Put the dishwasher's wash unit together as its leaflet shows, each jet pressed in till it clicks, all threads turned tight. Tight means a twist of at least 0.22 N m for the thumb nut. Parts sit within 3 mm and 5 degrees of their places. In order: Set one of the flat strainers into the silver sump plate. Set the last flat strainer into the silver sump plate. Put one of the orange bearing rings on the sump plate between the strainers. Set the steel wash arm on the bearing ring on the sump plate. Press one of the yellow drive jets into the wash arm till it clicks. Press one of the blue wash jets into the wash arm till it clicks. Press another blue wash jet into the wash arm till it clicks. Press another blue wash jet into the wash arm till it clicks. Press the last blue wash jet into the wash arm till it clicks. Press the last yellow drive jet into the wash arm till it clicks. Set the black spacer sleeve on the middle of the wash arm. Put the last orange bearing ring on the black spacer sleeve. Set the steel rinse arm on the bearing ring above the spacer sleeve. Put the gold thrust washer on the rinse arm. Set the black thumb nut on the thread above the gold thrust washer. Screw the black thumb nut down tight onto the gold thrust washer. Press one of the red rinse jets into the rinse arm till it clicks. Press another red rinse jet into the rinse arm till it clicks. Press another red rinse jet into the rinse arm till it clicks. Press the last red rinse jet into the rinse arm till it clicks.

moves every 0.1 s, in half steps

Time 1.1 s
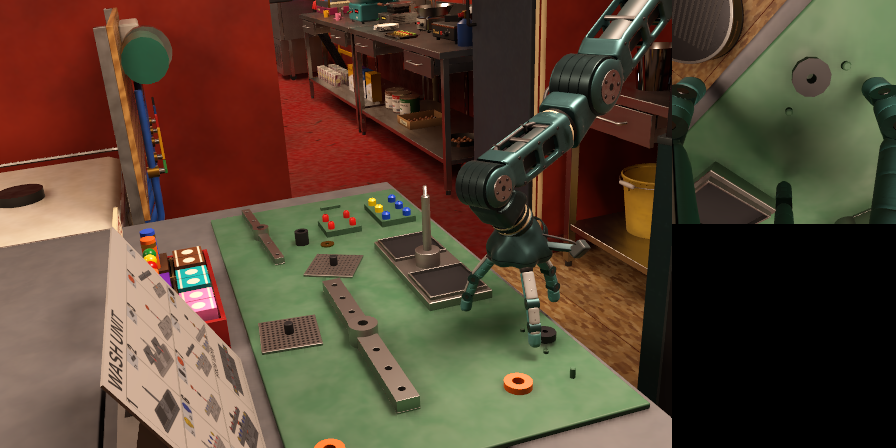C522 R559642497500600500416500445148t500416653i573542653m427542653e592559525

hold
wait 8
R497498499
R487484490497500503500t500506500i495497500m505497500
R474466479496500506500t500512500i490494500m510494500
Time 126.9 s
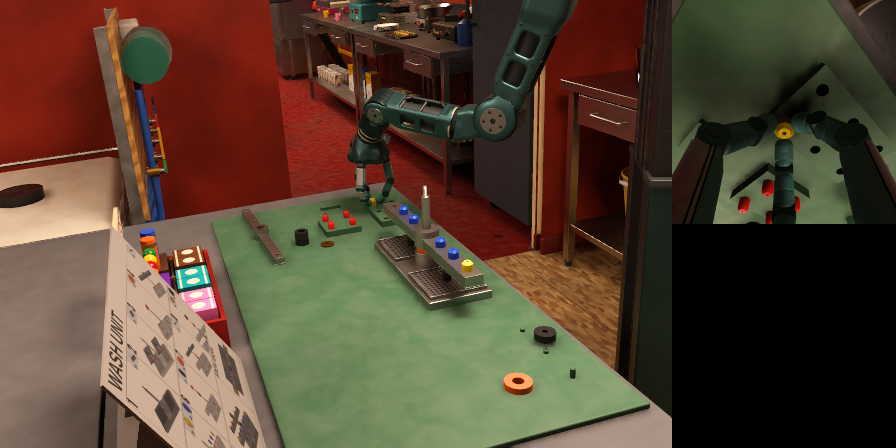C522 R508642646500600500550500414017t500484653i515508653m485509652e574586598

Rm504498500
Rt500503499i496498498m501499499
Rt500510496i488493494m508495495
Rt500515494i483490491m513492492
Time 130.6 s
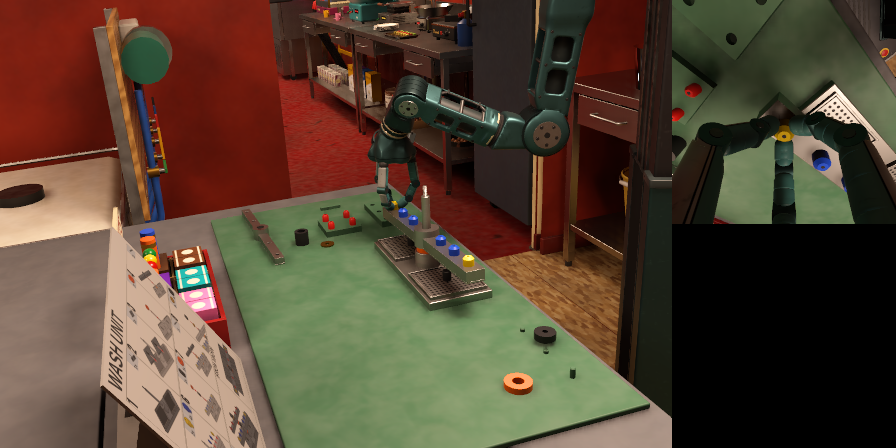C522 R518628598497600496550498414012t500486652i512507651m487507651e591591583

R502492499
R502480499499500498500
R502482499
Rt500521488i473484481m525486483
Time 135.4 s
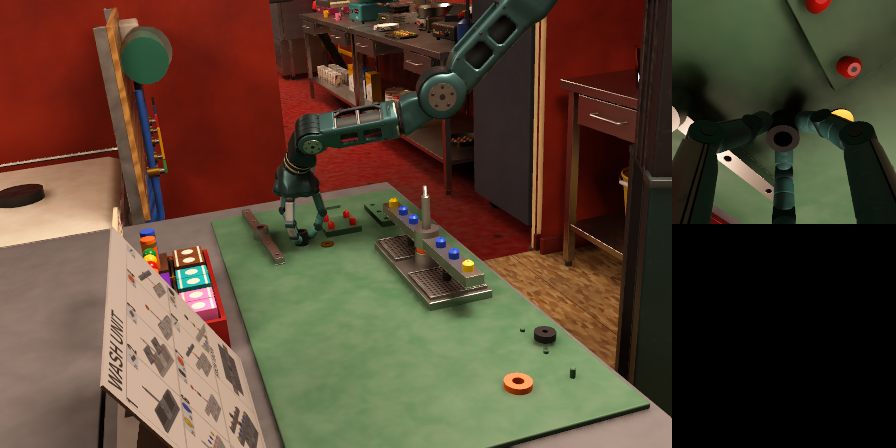C522 R467643603500600500567500426026t500479653i518510653m480511653e543570586

Rt500506497i491495495m508496496
Rt500513494i484491491m515491492
Rt500517492i479488487m520488488
hold
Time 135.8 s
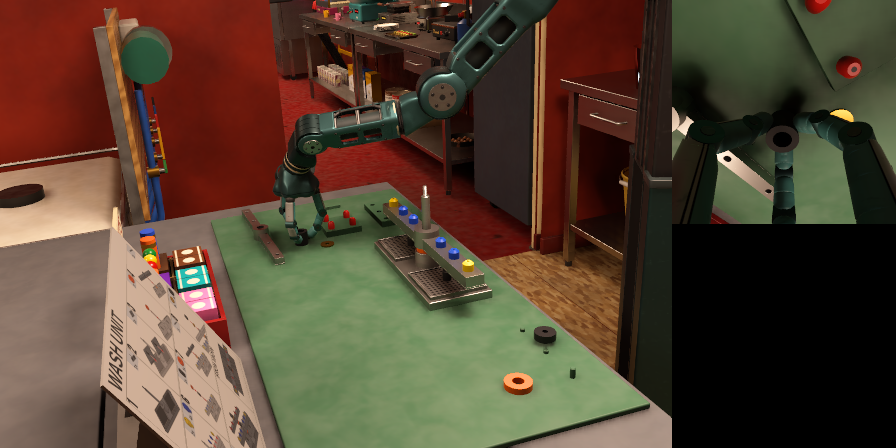C522 R467643603500600500567500426023t500480652i516509652m482510652e543570586

R500500500t500514494i483490491m516491492
Rt500511495i486492493m513493494
hold
hold
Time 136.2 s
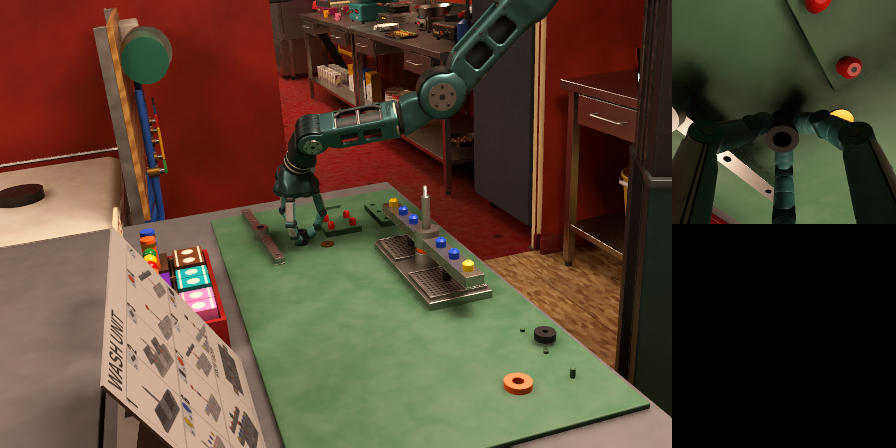C522 R468643603500600500567500426023t500480652i516509652m482510652e543570586

R510480493500494500500
R523460484500490500500
R546446465500482500500
R563440454500476500500t500513494i484490491m515491492
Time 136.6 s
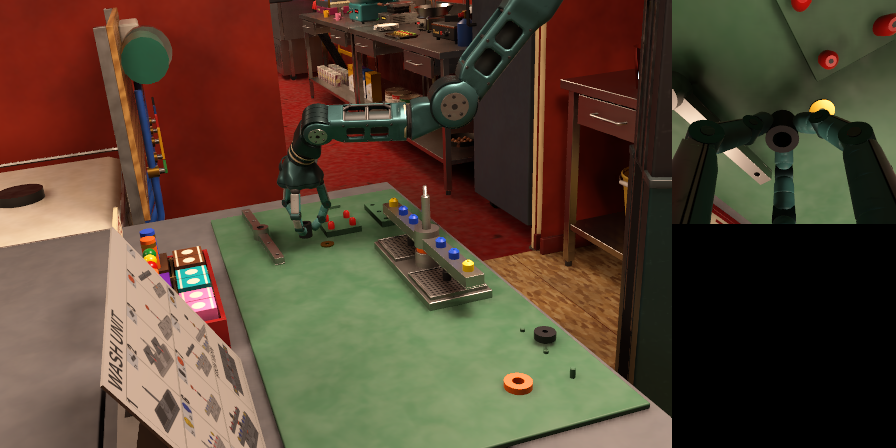C522 R472637599500600501572501430023t500480652i516509652m482510652e551576584

R574436445500472500500t500515493i482489490m517490491
R578438443500472500500t500516492i481488488m518489489
R580440442500472500500i481488488m518489489
R580440442499472498500i481488488m518489489
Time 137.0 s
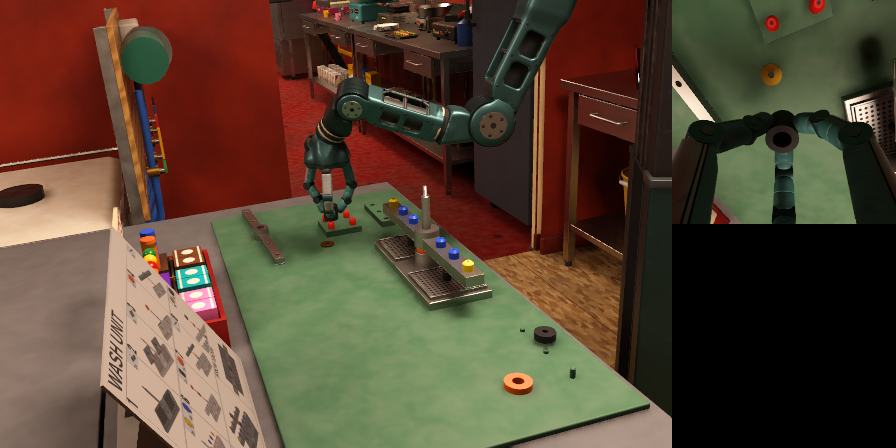C522 R488624588498600501584502446022t500480652i516509652m482510651e567585581

R580440442499472498500m518489490
R580442442499472498500
R581442440499472498500
R579442440501472497500
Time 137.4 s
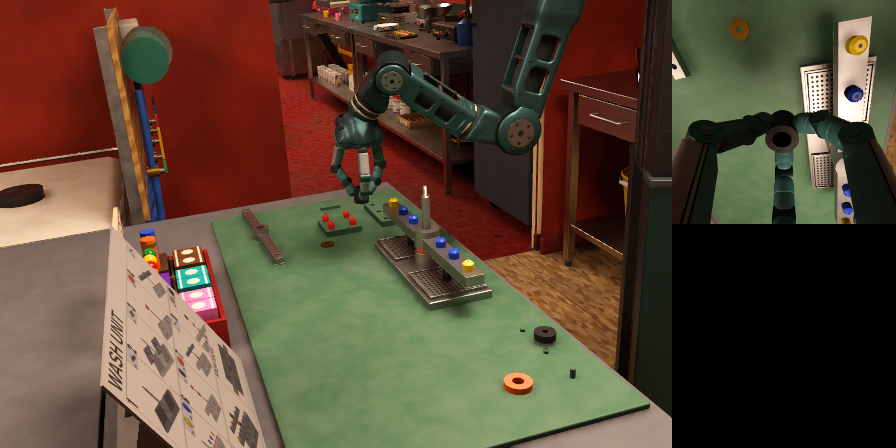C522 R504611576498600501593502463022t500480652i516509652m482510651e577589579

R581446440501472497500
R581448440499472498500
R583452439499472498500
R579460440499474498500i481488488m517488490
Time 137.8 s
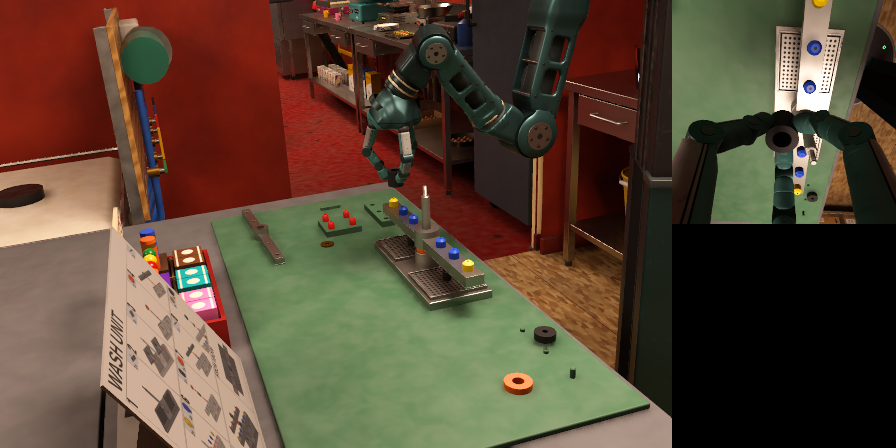C522 R521600564497600501598503482022t500480652i516509652m482510651e583590576

R566480450501478497500i481488488m517488490
R547500463501484497500i481488488m517488490
R525506481499490498500i481488488m517488490
Rt500512495i487491493m511492494
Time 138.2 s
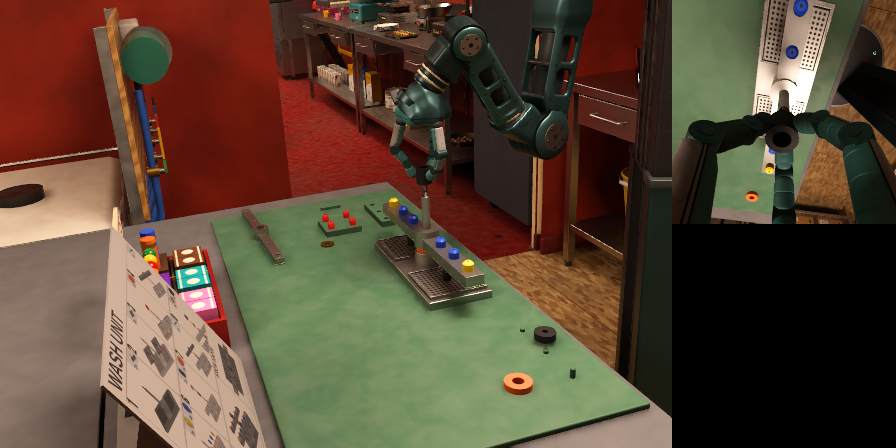C522 R531599556498600501600502495022t500480652i516509652m482510651e588591576

Ri487491493m511491494
Ri487491493m512491494
R499504498i487491493m512491494
R499518498i487491493m512491494
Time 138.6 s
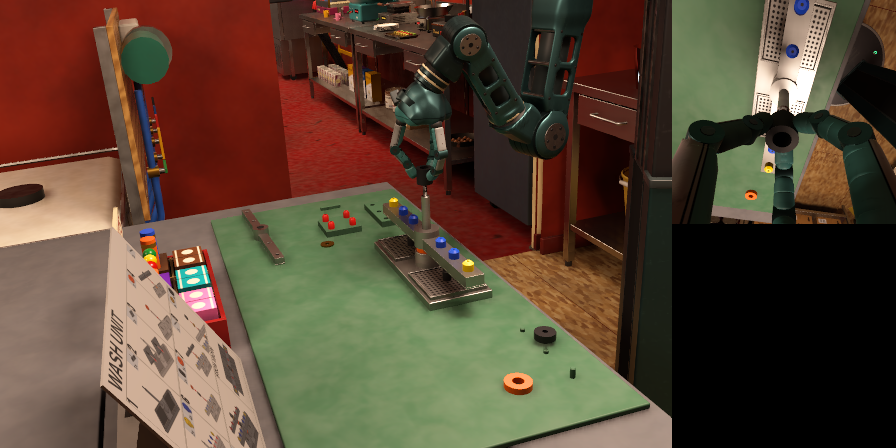C522 R531599556498600501600502495023t500480652i516509652m482510652e588591576

R500532500i487491493m512491494
R501534502i487490493m512491494
R499530503i487490493m512491494
R498532501i487490493m512491494
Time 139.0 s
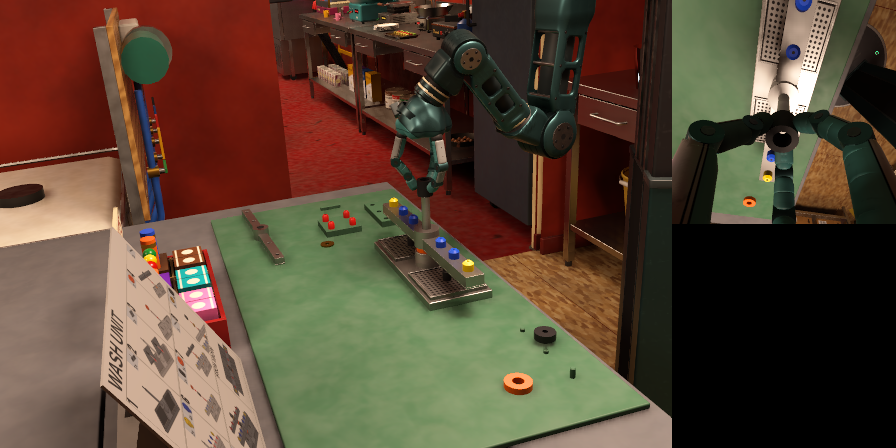C522 R531605556498600501600502495023t500480652i516509652m482510652e593592578

R500534500i487490493m512491494
R500546500i487490493m512491494
R499558498i487490493m512491494
R500560500i487490493m512490494
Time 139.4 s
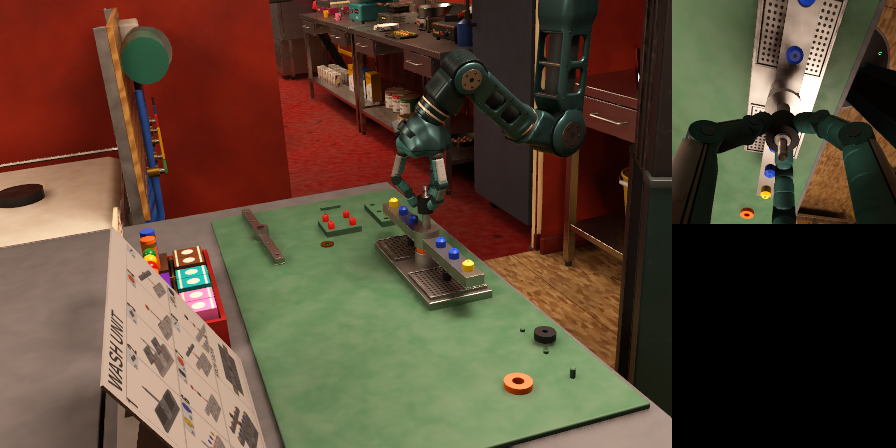C522 R531614556499600501600501495023t500480652i516509652m482510652e598592581

R502552499i487490493m512490494
R500530500i487490493m512490494
R500512500i487490493m512490494
Rt500513494i486489492m512490493
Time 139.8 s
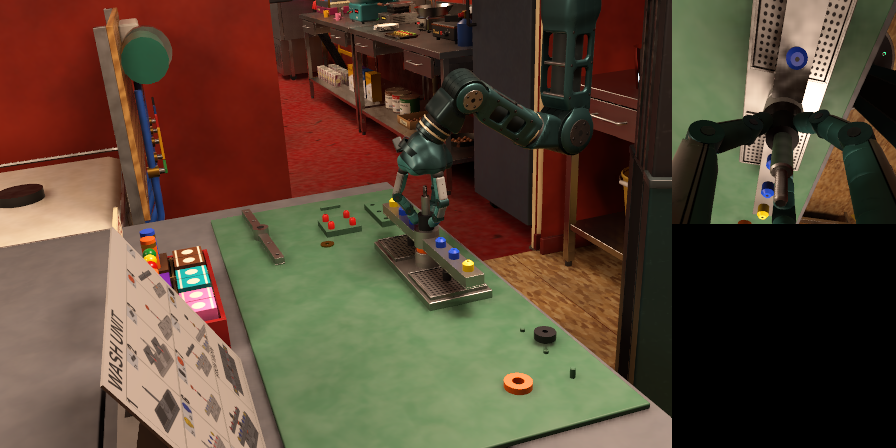C522 R531621556498600501600502495023t500480652i516509652m482510652e602592583

Rt500514493i484488490m514489491
Rt500512495i487491493m512491494
Rt500504498i496497498m504497498
Rt500499500i501500500m499500500
Rt500499500i501501500m499501500
Rt500498500i502501500m498501500
Rt500498500i502501500m498501500
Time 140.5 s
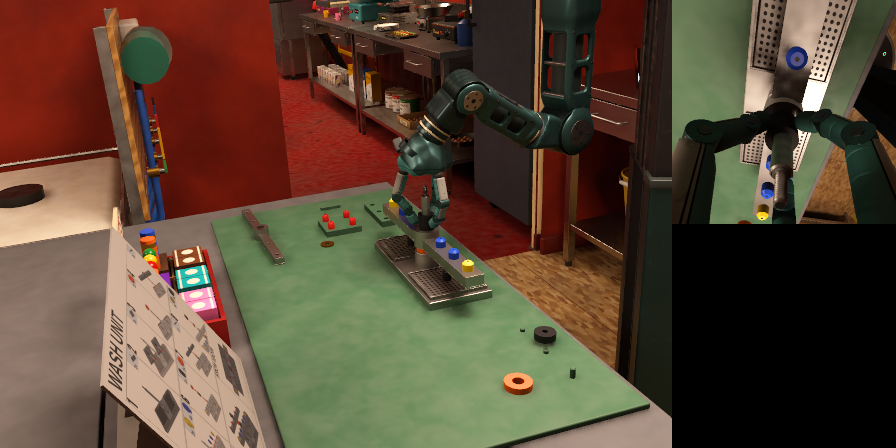C522 R531622556498600501600502495028t500477652i518511652m480512652e602592583

Rt500496500i503502500m497502500
Rt500497500i504502500m498501500
hold
hold
hold
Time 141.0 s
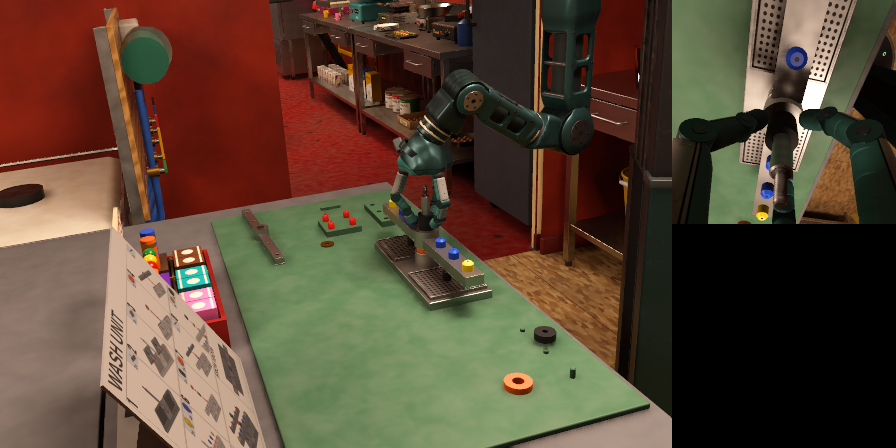C522 R531621556498600501600502495035t500474652i522513653m478513652e602592583

Rm500500501
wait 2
R500476500t500495500i505503500m495503500
R500448500
R499424498
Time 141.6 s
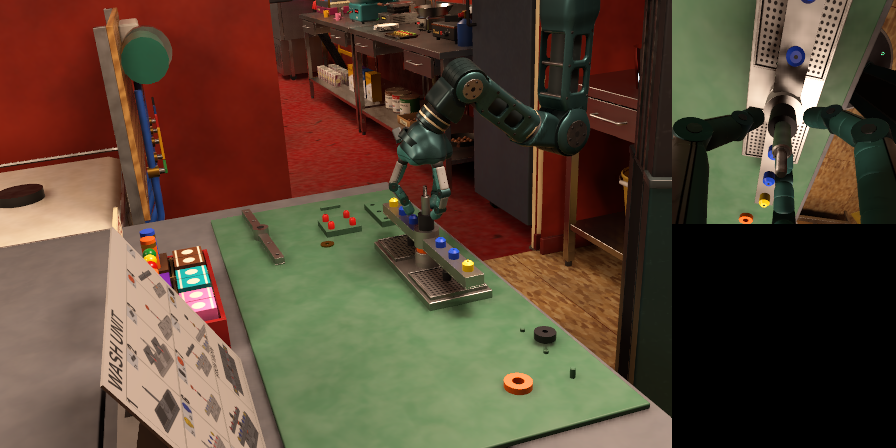C522 R531615556498600501600502495044t500470652i526515653m474515653e600592582

R500420494
R505436470502496499500t500494500i505503500m495503500
R512464441502492499500
R517494412499488498500t500496500
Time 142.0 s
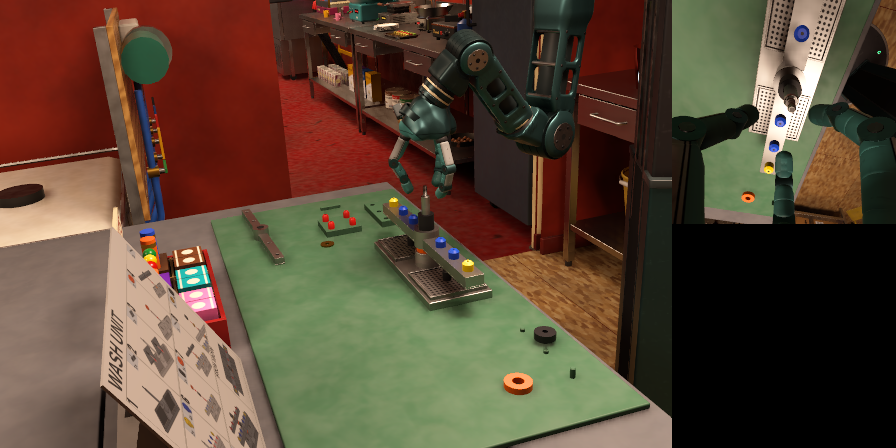C522 R532604548498600501600502499054t500464652i531518653m469518653e591591576

R521516396499484498500
R521528391499484498500
R521532391499484498500
R521534391499484498500
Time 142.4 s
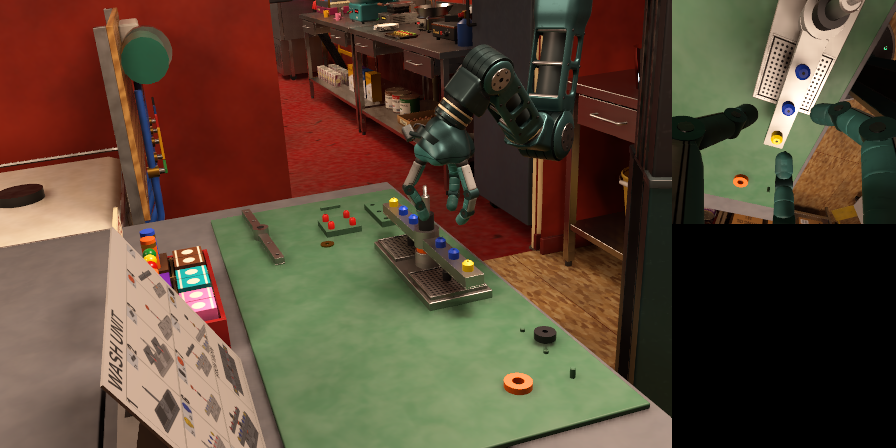C522 R537609526499600502599501510056t500464652i532518653m468518653e589590569

R521534391497484499500
R521534391497484499500
R519534392497484499500
R520536394498484501500
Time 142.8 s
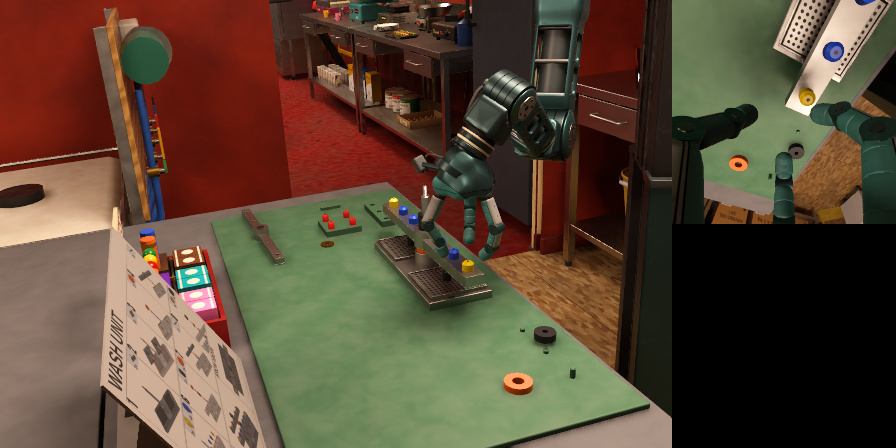C522 R541616503499600501598500521056t500464652i532518653m468518653e588588560

R520536394498484501500
R520538394497484499500
R519538392497484499500
R520540394497484499500
